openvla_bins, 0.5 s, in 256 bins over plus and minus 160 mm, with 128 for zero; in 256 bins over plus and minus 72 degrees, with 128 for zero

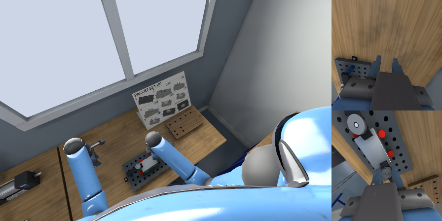R -57 261 786, -1 58 82, -28 -79 55, 29. L -391 285 753, 0 58 81, -55 -68 49, 34. Base. Camera 901, 0 -57 -82

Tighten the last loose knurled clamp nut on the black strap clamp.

129 128 128 128 189 214 0 128 128 128 128 128 128 91 128 128 128
